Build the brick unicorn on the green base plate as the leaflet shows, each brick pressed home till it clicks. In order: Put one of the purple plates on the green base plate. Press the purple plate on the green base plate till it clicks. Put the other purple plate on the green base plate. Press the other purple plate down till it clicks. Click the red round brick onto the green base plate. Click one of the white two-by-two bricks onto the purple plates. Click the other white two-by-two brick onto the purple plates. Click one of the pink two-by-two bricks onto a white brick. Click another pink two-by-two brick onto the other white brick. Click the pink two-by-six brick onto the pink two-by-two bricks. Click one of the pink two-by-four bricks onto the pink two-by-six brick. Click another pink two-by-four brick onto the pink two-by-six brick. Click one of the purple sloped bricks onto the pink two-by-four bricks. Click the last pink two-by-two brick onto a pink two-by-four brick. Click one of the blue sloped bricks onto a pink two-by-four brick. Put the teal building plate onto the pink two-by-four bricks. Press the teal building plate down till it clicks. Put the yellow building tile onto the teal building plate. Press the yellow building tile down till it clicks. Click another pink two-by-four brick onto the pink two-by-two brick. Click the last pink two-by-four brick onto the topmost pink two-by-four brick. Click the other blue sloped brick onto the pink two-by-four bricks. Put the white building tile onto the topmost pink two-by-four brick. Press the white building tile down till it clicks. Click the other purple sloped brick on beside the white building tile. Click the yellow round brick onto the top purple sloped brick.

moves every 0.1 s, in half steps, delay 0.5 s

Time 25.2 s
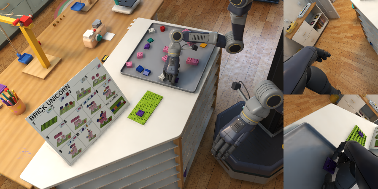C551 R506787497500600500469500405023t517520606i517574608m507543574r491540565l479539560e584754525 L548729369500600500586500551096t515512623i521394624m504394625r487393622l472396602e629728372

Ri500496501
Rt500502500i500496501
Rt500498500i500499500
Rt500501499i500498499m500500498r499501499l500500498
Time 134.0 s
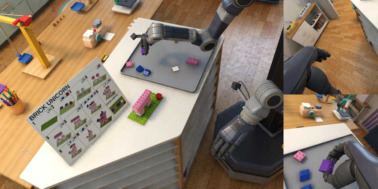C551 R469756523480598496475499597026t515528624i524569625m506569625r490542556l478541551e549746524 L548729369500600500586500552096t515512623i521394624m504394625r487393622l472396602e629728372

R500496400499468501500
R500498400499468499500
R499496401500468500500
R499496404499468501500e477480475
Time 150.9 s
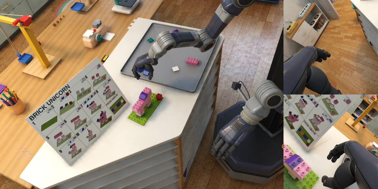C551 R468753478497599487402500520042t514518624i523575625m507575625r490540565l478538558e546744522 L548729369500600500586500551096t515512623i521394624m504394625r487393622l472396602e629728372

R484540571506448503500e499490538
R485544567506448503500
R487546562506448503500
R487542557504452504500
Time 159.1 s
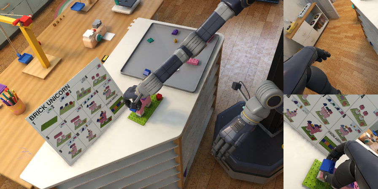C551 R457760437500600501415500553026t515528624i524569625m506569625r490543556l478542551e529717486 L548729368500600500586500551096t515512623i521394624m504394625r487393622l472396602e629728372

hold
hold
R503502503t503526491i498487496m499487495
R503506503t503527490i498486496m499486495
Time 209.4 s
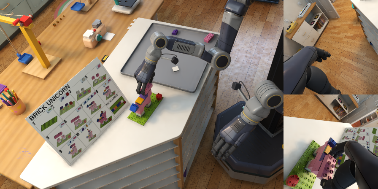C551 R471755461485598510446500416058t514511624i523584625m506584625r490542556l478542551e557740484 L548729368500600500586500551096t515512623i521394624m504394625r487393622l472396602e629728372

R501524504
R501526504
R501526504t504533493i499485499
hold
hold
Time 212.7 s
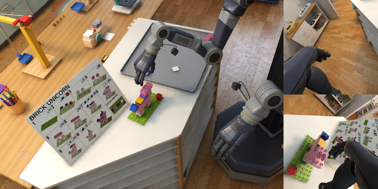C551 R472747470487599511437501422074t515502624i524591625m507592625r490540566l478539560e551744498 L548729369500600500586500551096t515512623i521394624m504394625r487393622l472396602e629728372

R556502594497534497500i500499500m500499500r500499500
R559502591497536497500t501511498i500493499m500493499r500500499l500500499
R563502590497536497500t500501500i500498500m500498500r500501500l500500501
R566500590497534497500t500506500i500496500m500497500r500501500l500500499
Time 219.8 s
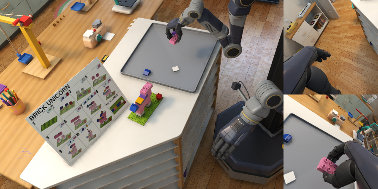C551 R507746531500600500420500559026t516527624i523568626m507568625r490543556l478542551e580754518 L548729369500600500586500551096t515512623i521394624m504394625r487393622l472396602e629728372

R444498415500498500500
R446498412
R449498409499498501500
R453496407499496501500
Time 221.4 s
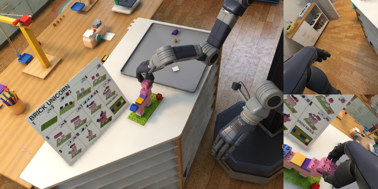C551 R473748463499600500417499555026t515527624i523568626m506568625r490543556l478542551e546738493 L548729368500600500586500551096t515512623i521394624m504394625r487393622l472396602e629728372

R501500501499496501500
R501502501
R501506501500498500500
R501508501
R501506501
hold
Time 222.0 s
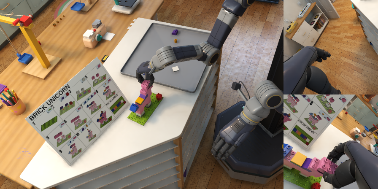C551 R472749463499600500416499554026t515527624i523568626m506568625r490543556l478542551e547739493 L548729368500600500586500551096t515512623i521394624m504394625r487393622l472396602e629728372

hold
R501506501t503527490i499486495m499487495
R501510501t504529489i499485495m499486495
R500514500
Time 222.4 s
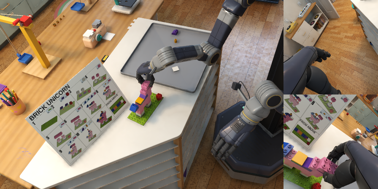C551 R472750463499600499415499553026t515527624i523568626m506568625r490543556l478542551e547740493 L548729368500600500586500551096t515512623i521394624m504394625r487393622l472396602e629728372

R500518500t504529489
R499520499
R499524499
R499524499
R499528499
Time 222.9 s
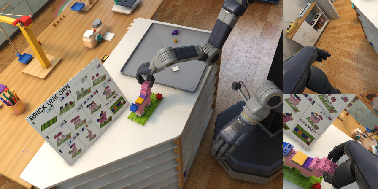C551 R472751463498600499415499553025t515527624i524568625m506568624r490543556l478542551e547740494 L548729368500600500586500551096t515512623i521394624m504394625r487393622l472396602e629728372

hold
hold
hold
R501514501t502516496i499493498m500493498
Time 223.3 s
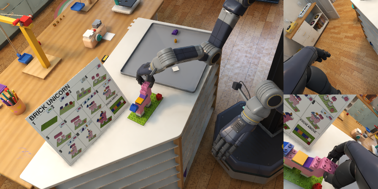C551 R472752463498600499415499553025t514527624i524568625m506568624r490543556l478542551e548740494 L548729369500600500586500551096t515512623i521394624m504394625r487393622l472396602e629728372

R503502503t501500500i500501500m500500501
R501500504t500498500i500501500m500501500
Rt500498500i500502500m500502500
Rt500497500i500503500m500504500
Ri500503500m500503500
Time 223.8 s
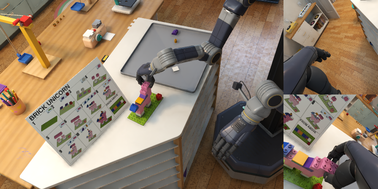C551 R472752463497600499416498553025t514527624i524567625m506568624r490543556l478542551e548740494 L548729369500600500586500551096t515512623i521394624m504394625r487393622l472396602e629728372

Ri500501500m500501500
R501496501t500496500i500503500m500502500r500499502l500500503
R501478501t501496500m500503500r500498506l500499504
R500458506i500503500r500499504l501497504
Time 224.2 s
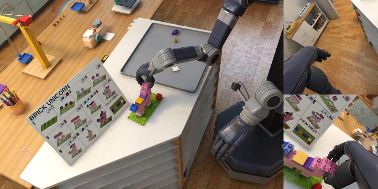C551 R472752463499600499415499553030t514524624i524570625m506570624r490543556l478542551e548740494 L547729368500600500586500551096t515512623i521394624m504394625r487393622l472396602e629728372

R499454527m500502501r500498506l501498504
R498462554r500499505l500500503
R495476579l500500503
R494492598501502499500t500499501r500500502
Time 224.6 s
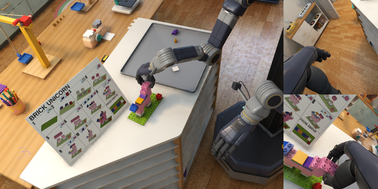C551 R472752463499600499415499553036t514521624i524573625m506573625r490543556l478542552e548740494 L548729368500600500586500552096t515512623i521394624m504394625r487393622l472396602e629728372

R493508602
R493520599l501500501
R494544586500502500500
R495568574
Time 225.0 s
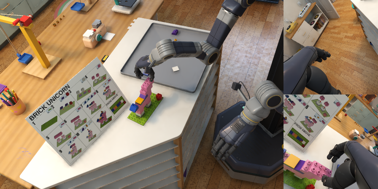C551 R472743469499600499415499553042t515519624i524575625m506576625r490540564l478539557e545738494 L548729368500600500586500551096t515512623i521394624m504394625r487393622l472396602e629728372

R497580567
R497580561
R498572554500502500500
R498560545
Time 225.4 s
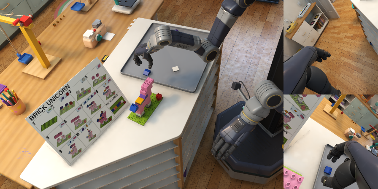C551 R470744490499600500416500554043t515518625i524575625m506576626r490540566l478539559e547743503 L548729369500600500586500551096t515512623i521394624m504394625r487393622l472396602e629728372

R499548535
R500534525
R502518516
hold
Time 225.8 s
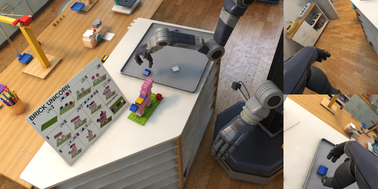C551 R469760505500600500416500554043t515518625i524575625m506576626r490540566l479539560e557749510 L548729369500600500586500551096t515512623i521394624m504394625r487393622l472396602e629728372

hold
hold
hold
hold
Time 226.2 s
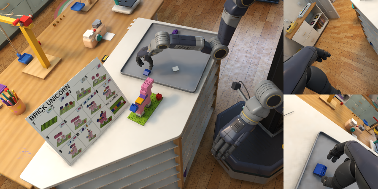C551 R468771513500600500417500555043t515518625i524575625m506576626r490540566l479539560e562751513 L548729369500600500586500551096t515512623i521394624m504394625r487393622l472396602e629728372

R501498499
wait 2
R501498501501500499500
hold
R501502501
R503520500
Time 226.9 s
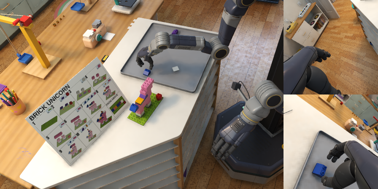C551 R468772513500600500417500555043t515518625i524575625m506576626r490540566l479539560e562751513 L548729369500600500586500551096t515512623i521394624m504394625r487393622l472396602e629728372

R503540500t500504500i500497501m500496500
R501546501t500505499i500499500m500498499
R501542501t501512498i499495500m500495499r500500498l500500498
R501526501t500503500i500498500m500498500r500500501l500499500
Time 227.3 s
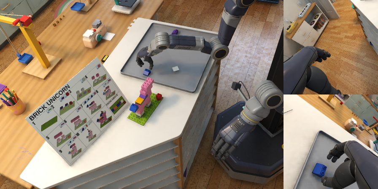C551 R468772513500600500417500555043t515518625i524575625m506576626r490540566l479539560e562751513 L548729369500600500586500551096t515512623i521394624m504394625r487393622l472396602e629728372

Rt500506499i500496499m500496499r500500499l500500499
Rt500496501i501500500m501500500r500500501l500500501
Rt500498500i500497500m500497500
Rt500503499i500499500m500499500
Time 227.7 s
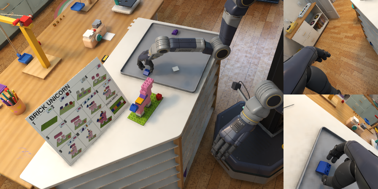C551 R468779513500600500417500555038t515521625i524574625m506573625r490540566l479539560e564752514 L548729369500600500586500551096t515512623i521394624m504394625r487393622l472396602e629728372

Rt501513497i499495499m500495499r500500498l501500498
Rt502520495i499492498m500492497r500500497
Rt502519495i499490498m500490497r500500497l501500497
Rt501518495r500500497l501500497
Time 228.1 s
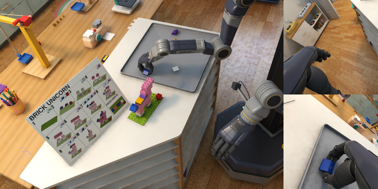C551 R469782513500600500417500555030t515525624i524571625m506571625r490540565l479539559e565752514 L548729369500600500586500551096t515512623i521394624m504394625r487393622l472396602e629728372

Ri499489498m499490497r500500497
Rr500500497l500500498
Rr500500497l500500498
R501496501
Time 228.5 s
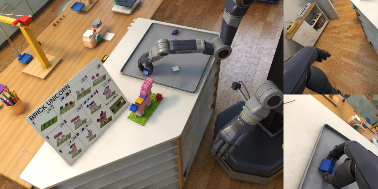C551 R469782513500600500417500555027t515528623i524570625m506570625r490540564l479539558e565752514 L548729369500600500586500551096t515512623i521394624m504394625r487393622l472396602e629728372

R501478501r500501497l500501498
R501456501
R503434497
R503420491r499501499l500501499
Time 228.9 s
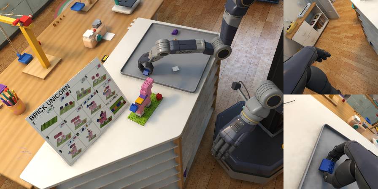C551 R468782513500600500417500555026t515527624i524569625m506569625r490540561l479539555e565752514 L548729369500600500586500551096t515512623i521394624m504394625r487393622l472396602e629728372

R500412475
R499410458500500500500
R501412445i498490497r500502499l500501499
R499416438
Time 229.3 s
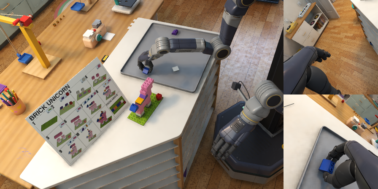C551 R468778513500600500417500555026t515527624i524569625m506569625r490541557l479540552e564752514 L548729369500600500586500551096t515512623i521394624m504394625r487393622l472396602e629728372

R500422431500498500500
R500428425e450462465
R500446417
R499464409
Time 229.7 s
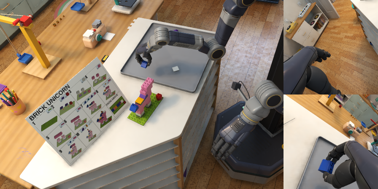C551 R468759507500600500417500555026t515527624i524569625m506569625r490541556l478541551e556748510 L548729369500600500586500551096t515512623i521394624m504394625r487393622l472396602e629728372

R500482402
R499494398
R499502398500498500500
R500510405
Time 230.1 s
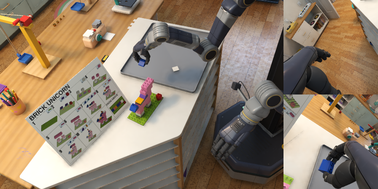C551 R468742492499600500416499554026t515527624i523569625m506569625r490543556l478542551e545741503 L548729369500600500586500551096t515512623i521394624m504394625r487393622l472396602e629728372

R500528431
R499546460
R500550486
R501540499
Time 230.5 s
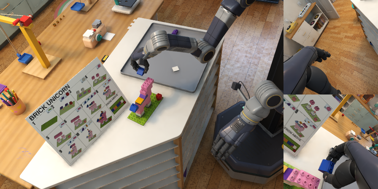C551 R468738471500600501416500555026t515527624i523569625m506569625r490543556l478542551e540734493 L548729368500600500586500552096t515512623i521394624m504394625r487393622l472396602e629728372

R501522501
hold
hold
hold
